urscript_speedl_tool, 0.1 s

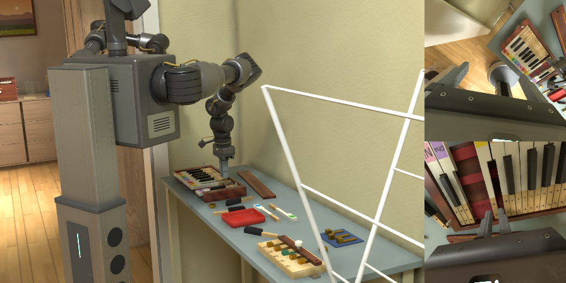R 18 614 2106, 0 100 0, -37 0 93, 15. L -219 379 2292, 0 100 0, 78 0 -63, 110. Base. Camera 677, -1 22 98, 100 5 0

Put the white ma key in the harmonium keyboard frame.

speedl(in_tool([-0.025, -0.117, -0.057, -0.01, -0.01, 0.61]), a=5) # right
rq_move(223) # right
speedl(in_tool([0.000, 0.000, 0.000, 0.00, 0.00, 0.00]), a=5) # left
rq_move(0) # left
set_base([0.000, 0.000, 0.00])
